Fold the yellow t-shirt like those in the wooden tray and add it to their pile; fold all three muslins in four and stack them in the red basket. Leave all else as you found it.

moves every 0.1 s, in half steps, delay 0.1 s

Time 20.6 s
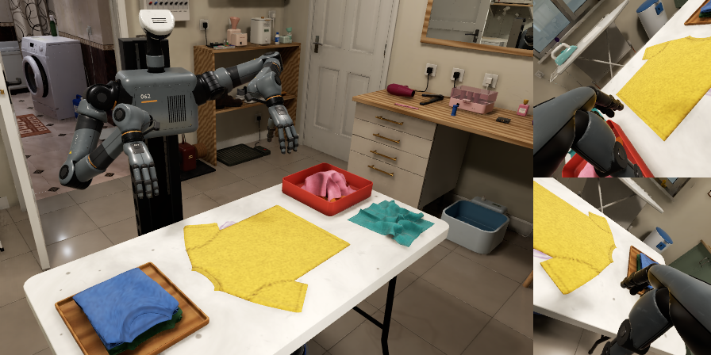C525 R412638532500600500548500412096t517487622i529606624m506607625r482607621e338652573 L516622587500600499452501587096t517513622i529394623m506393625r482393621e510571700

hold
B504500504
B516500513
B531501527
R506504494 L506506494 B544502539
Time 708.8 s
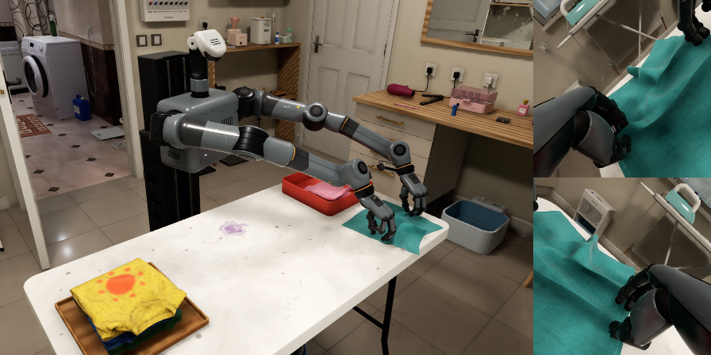C525 R599673526503600497573496432027t517528623i526571625m506571625r487540567e493600528 L637674565501600497448503585005t518459619i525437623m506437622r487460562e554610634

Rt500500501i500499500m500499500 Lt499505502i500500501m500500501
Rt500506499i500497499m500497499r500500497 Lt499506502i500499501m500499501r500500498
Rt501512498i500494499m500494498 Lt499506502i500498501m500499501r500500501
Rt501512497r500500497 Lt499508503i500497502m500498502r500500508
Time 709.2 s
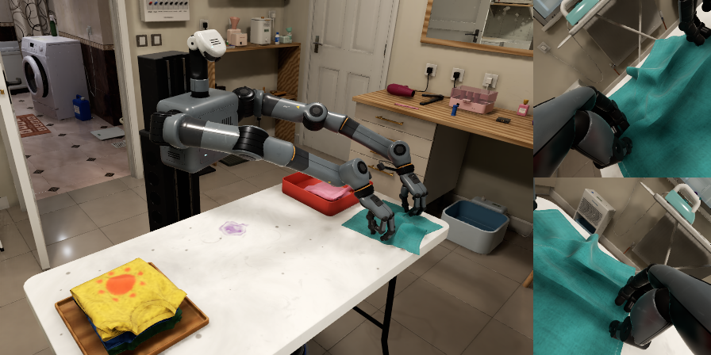C525 R599673527503600497573496432021t517530622i525568624m506568624r487540565e493600528 L637674565502600497448503585009t517463621i525438623m506437623r487460559e554610634

R500508498498500498500t501512497i500494499m500494498r500500497 Lt499509503r500501506
Rt501511497i499493499m500494499r500500497 L500504500498502498500t500506502i500499501m500500501r500500506
Rm500495499r500500497 Lt500498500i500502499m500502499r500499502
Rt500506498i500494498m500496499r500500497 Lt501490497i500506498m500505498r500499499
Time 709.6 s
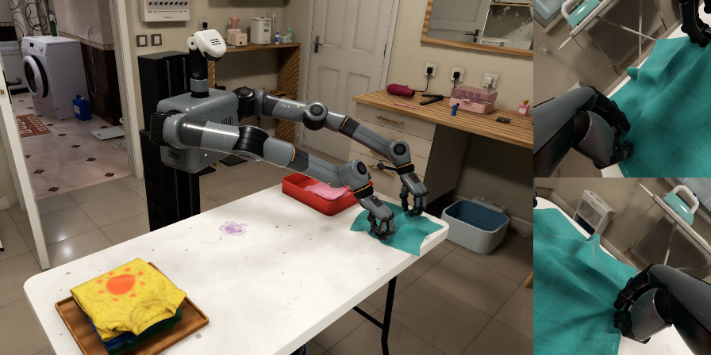C525 R599673526504600496573495432000t518544619i525561623m506560622r487540562e493600528 L637674564503600496449504586016t517468623i525435625m506436625r487461566e554609635

R498508502500500500500t501505498i500494498m500497499 Lt501484495i499509497m500508497r500500497
Rt501505499m500497500r500501497 L500506500498500500500t501487496i499506498m500506498r500500497
R498506502498500500500i500495499 Lt501491497i500505499m500504499r500500497
Ri500494499 Lt501491497i500505499m500504499r500500497
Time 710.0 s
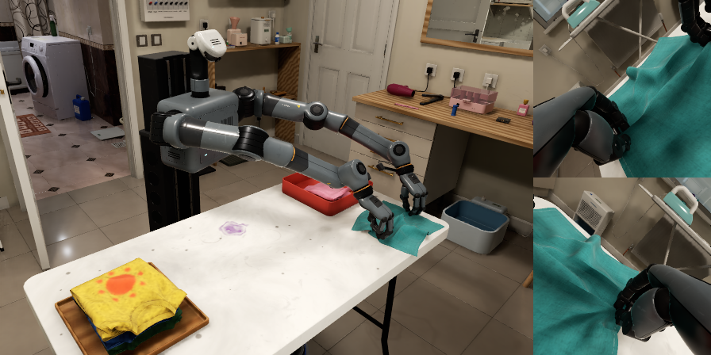C525 R599674526504600496573494432000t518547619i525560623m506556621r487541558e493600528 L637674565503600495449505586000t518458620i525441623m506442622r487460564e554609635

Rt501505498i499493498m500497499r500501499 Lr500500497
R500506500500500500500t501506498 Lt501490496i499506498m500505498r500500497
Ri499493498r500501499 L500502500498500498500i499507498r500500497
R498506500500500500500 Lm500506498
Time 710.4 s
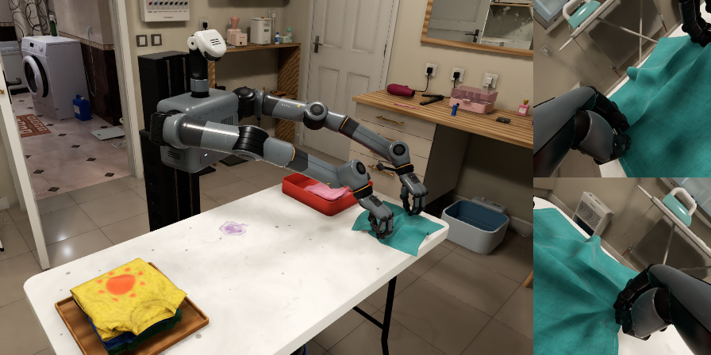C525 R599673526505600495573493432000t518548619i525558623m506555621r487542557e493600528 L637674565503600495449506586000t518458621i525441623m506442623r487460560e554609636

Lr500499498
R498506500498500500500t501506498i500495499m500497500 Lt501489496
hold
R500506502500500500500i500494498 Li499508498r500499499
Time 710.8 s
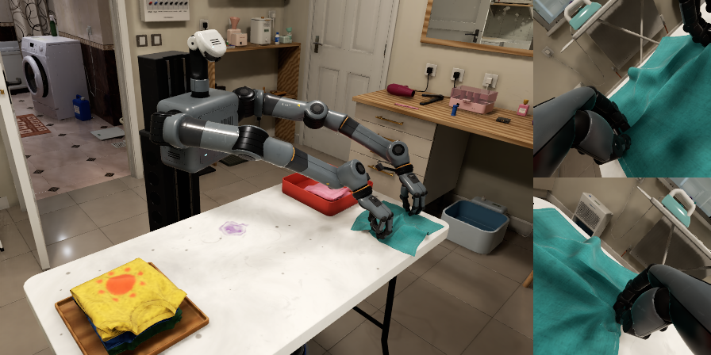C525 R599673526506600494573492432000t517548619i524557623m506554622r486543556e493599528 L637674565504600494449507586000t517458621i525441624m506443623r487459558e554609637

Rt502507497m500496498
Rt502508497i499493498 Lt501488496m500506498r500499499
R498506500 L502504500
Lr500499500
Lt502487495i499509497m500507497
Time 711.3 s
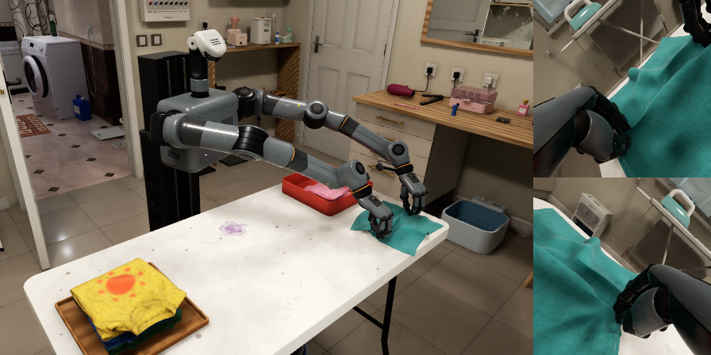C525 R599673526506600494573492432000t517548620i524556624m506554622r486543556e493599527 L637674565504600494449507586000t517458622i525442624m506443624r486458556e554609637

Rm500496499 L500504500
hold
hold
Rm500496498
Rt502509497
hold
Rt502509496i499492497m500496498
Rt502509496m500495498
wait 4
R500502500
R500496500502500502500t501503499i500494499m500498499r500499503
R500490500t500494502i500499500m500502501r500498506
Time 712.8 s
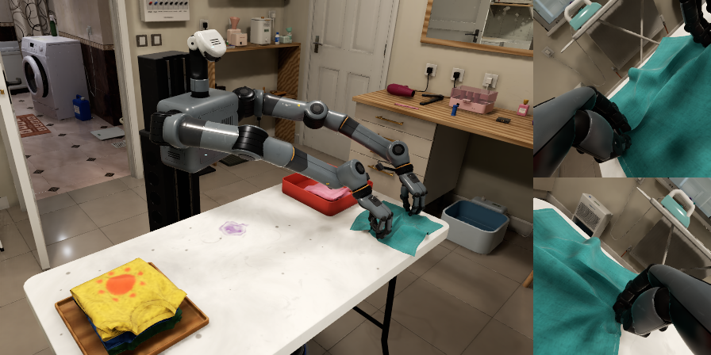C525 R599673527506600494573492432000t517548620i524556624m506553623r486543556e493599527 L637674565504600494449507586000t518458622i525442624m506443624r486457557e554609637

R500486500502500502500t500487503i500503501m500506502r500499507 L500504500500500500500
R500486500r500499506
R500488500502500502500r500499505
R500490500t500494501i500504500m500504500
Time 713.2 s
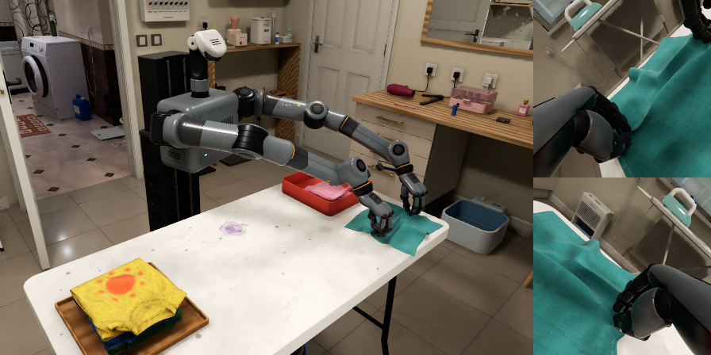C525 R599671527505600496573494432004t517538623i524558625m506558624r487541564e493598527 L637674565504600494449507586000t518458622i524442624m506443624r486457557e554609637

R498488502t500497500i500502500m500502500
R496488502t500494500i501505500m500505500
R496490502t500498500i500502500m500502500
R496492504t500494500i501506500m500506500
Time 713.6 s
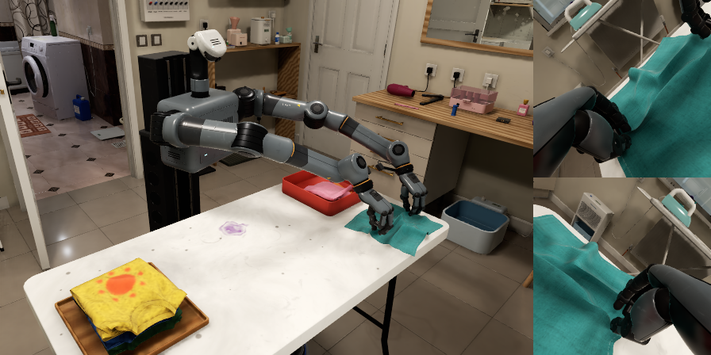C525 R599668527504600496573495432013t517532623i525561625m506561625r487540567e492596526 L637674565504600494449507586000t518458622i524442624m506443624r486457557e554609637

R494490504t500498500i500502500m500502500
R494492506t500493500i501506500m500507500
R494494504t500498500i500502500m500502500
R494496504t500493500i501507500m500507500
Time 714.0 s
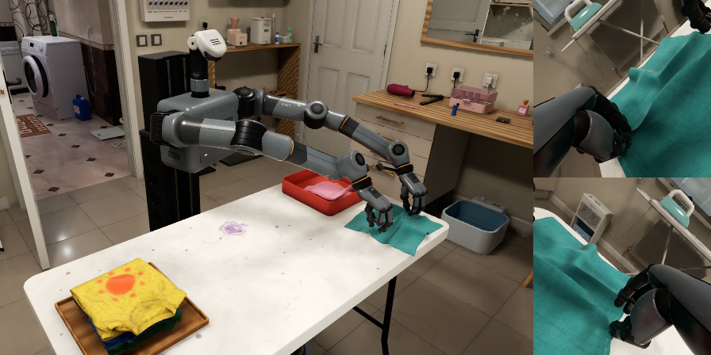C525 R597666528504600496573495432022t517528623i525566625m506566625r487540567e492594525 L637674565504600494449507586000t518458622i524442624m506443624r486457557e554609637

R492496504t500498500i500502500m500501500
R490500508t500493500i501506500m500506500
R490504508t500498500i500501500m500501500e496486498
R488508508t500494500i501506500m500506500
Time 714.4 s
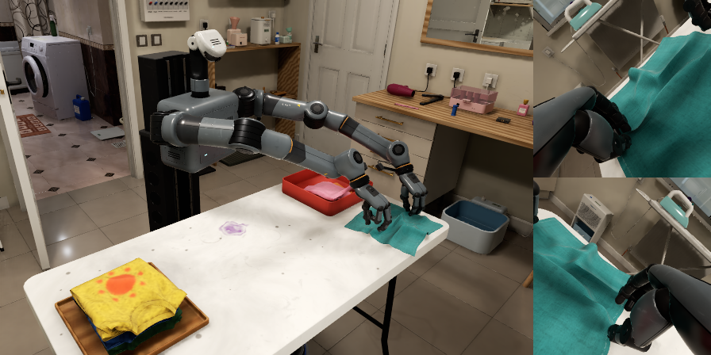C525 R596665529504600496573494432033t517523623i526571625m506571625r487540567e491592523 L637674565504600494449507586000t518458622i524442624m506443624r486457557e554609637

R488508508t500498500i500501500m500502500
R490510508t500494500i501505500m500506500
R494512506
R498514502
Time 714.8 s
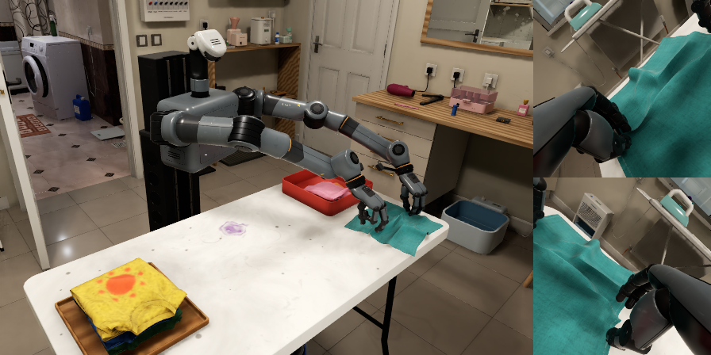C525 R593667531504600496573494432042t517518623i526576625m506576625r487540567e490591522 L637674565504600494449507586000t518458622i524442624m506443624r486457557e554609637

R500514500
R500518500i500501500
R500520500
R500520500
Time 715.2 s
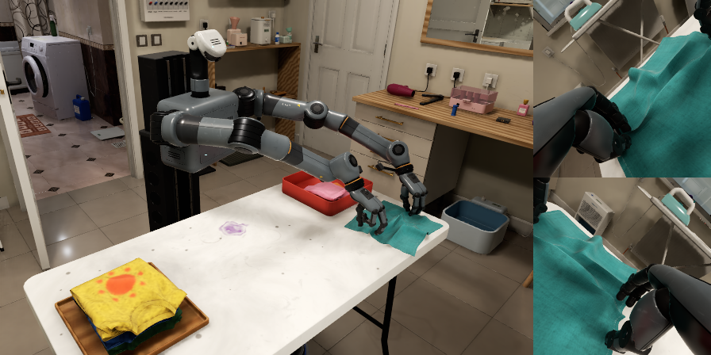C525 R593670531504600496573495432048t517514623i526579625m506579625r487540567e490592523 L637674565504600494449507586000t518458622i524442624m506443624r486457557e554609637

R500516500
R500514500
R500514500t500498500i500502500m500502500
hold
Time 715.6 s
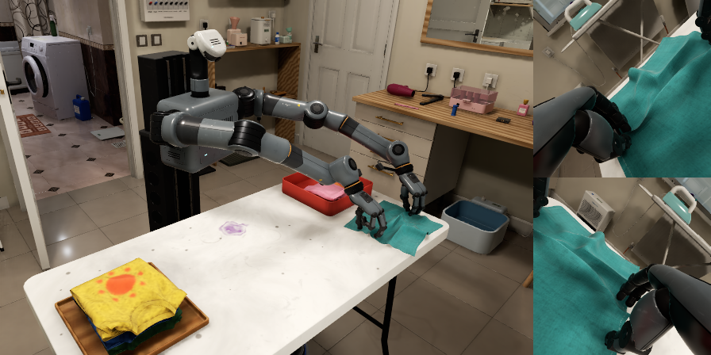C525 R593673531504600497573495432049t516514623i526579625m506579625r487540567e491594523 L637674565504600494449507586000t518458622i525442624m506443624r486457557e554609637

R500514502t501497501i500502500m500502500 Lm500507497
R498514504t501495501i500503500m500502500
Rm500502500
R496514506t501492500i500504500m500504500
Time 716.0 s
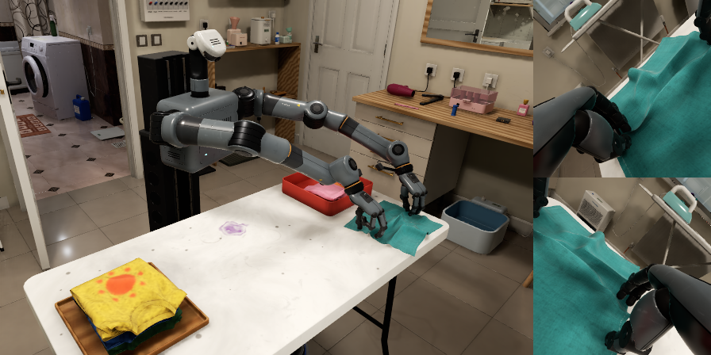C525 R593673531504600497573495432051t516514624i527581625m506582625r487540567e491594523 L637674565504600494449507586000t518458622i524442624m506443624r486457557e554609637

R496516506i500501500m500502500
R496516506t501489500i500504500m500504500
R494514508t501491500i500502500m500502500
R494514508t501488500i500504500m500504500
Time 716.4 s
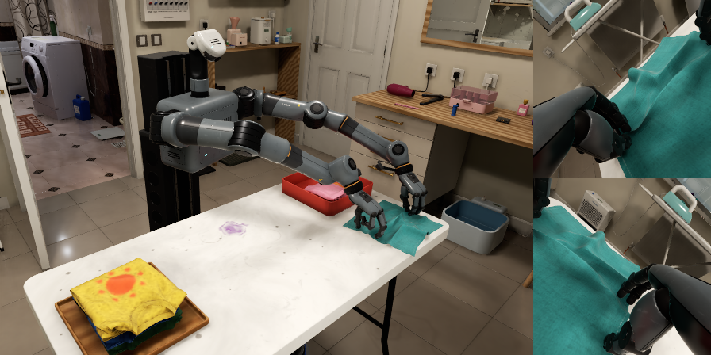C525 R592673532504600497573495432059t517510624i527585625m506585625r487540567e491594523 L637674565504600494449507586000t518458622i524442624m506443624r486457557e554609637

R494514508t501491499
R494514508498500502500t501490499i500504500m500504500
R496514506t501492499i500505500m500505500
R496512506t501493499
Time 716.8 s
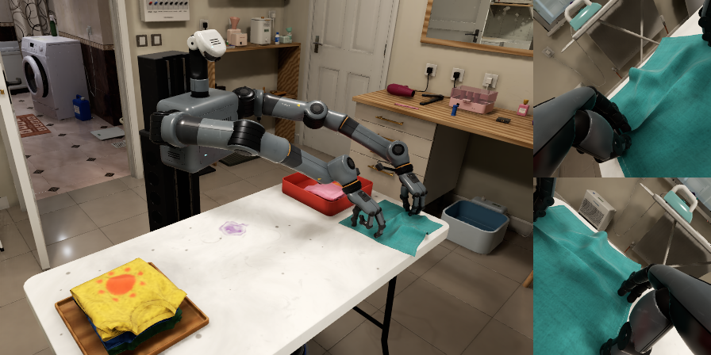C525 R591673533503600497573496432073t517499623i527589625m506589625r487540567e491594522 L637674565504600494449507586000t518458622i524442624m506443624r486457557e554609637

R496512506i500504500m500504500
R496510504t501497500i500503500m500503500
R496510504t501497500i500504500m500504500
Rt500499501
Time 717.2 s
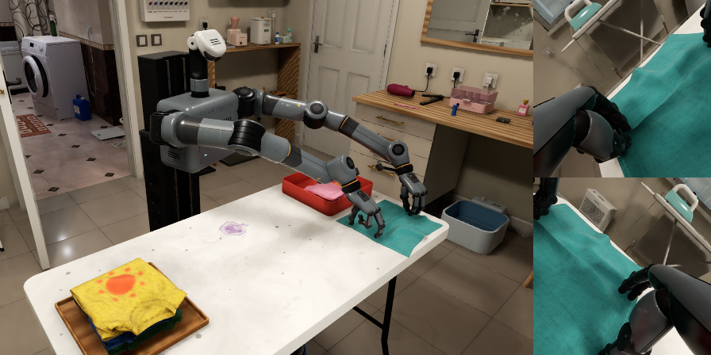C525 R590673534503600497573496432085t517493622i528594625m506594625r487540567e491594523 L637674565504600494449507586000t518458622i524442624m506443624r486457557e554609637

Rt500501501
R500506502t500503501
R500502502t500504501
R500494500t500507502i500499500m500498500
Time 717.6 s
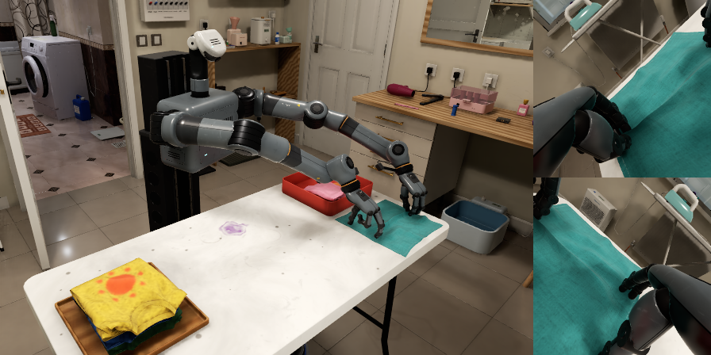C525 R590673535503600497573496432089t517492623i528597625m506597625r487540567e491593522 L637674565504600494449507586000t518458622i524442624m506443624r486457557e554609637

R502486498t500513502i500496501m500495500r500500497
R502480496t500501500i500501500m500499500r500501500e498482500
R502478498t500505500i500498500m500497500r500500499
R502486500t500495499i500501499m500503500r500500502
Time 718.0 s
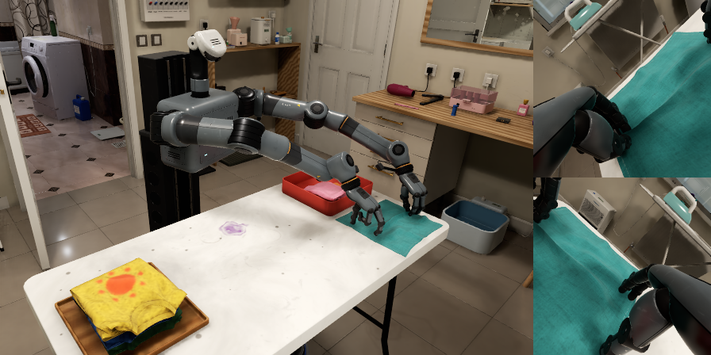C525 R590670535503600496573495432077t517501625i528595626m506593625r487540565e490591522 L637674565504600494449507586000t518458622i524442624m506443624r486457557e554609637

Rt500501500m500499500r500500501
Rt500497499m500503500
hold
Rm500502500
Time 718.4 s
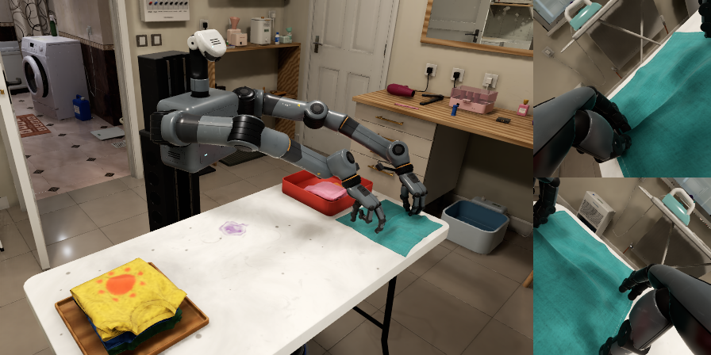C525 R590668535503600496573495432080t517499624i528596625m506595625r487540567e490590522 L637674565504600494449507586000t518458622i524442624m506443624r486457557e554609637

hold
hold
R502502500
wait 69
R504500492502500500500t500502500i500498500m500499500
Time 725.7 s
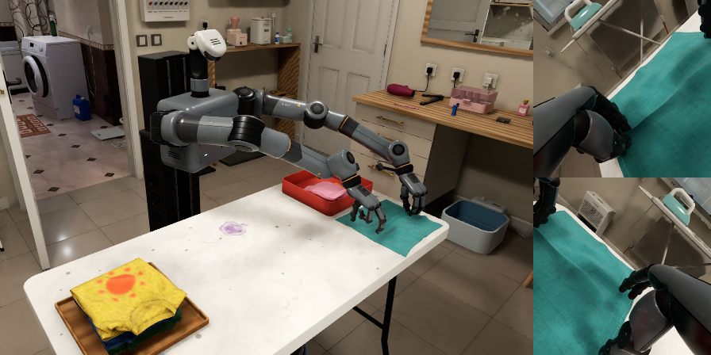C525 R591669535503600496573495432082t517497624i528596625m506596625r487540567e490590522 L637674565504600494449507586000t518458622i524442624m506443624r486457557e554609637

R510502486t500503500
R512502484500502500500t500510501i500495501m500495500r500500498
R512502486t500504500i500495500r500500501
R510502486500502500500t500503500i500495500m500495500r500500501
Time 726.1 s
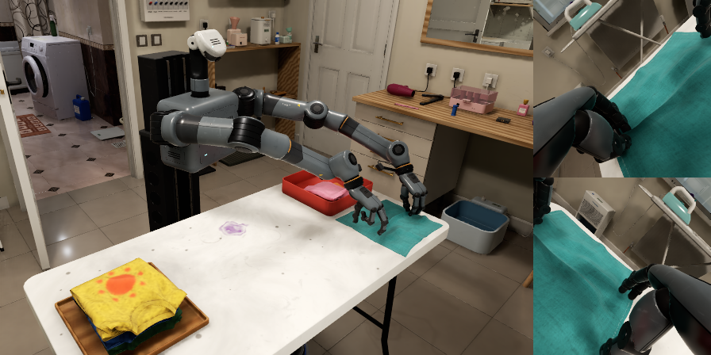C525 R592669532503600497573496431077t517501624i528593625m506595625r487540566e490592523 L637674565504600494449507586000t518458622i524442624m506443624r486457557e554609637

R510504488i500500499m500499500r500500501
R508504490500502500500t500509500i500497500m500495500r500500498
R506504492500502500500t500503500i500495500r500500499
R506504494500502500500t500503500m500495500
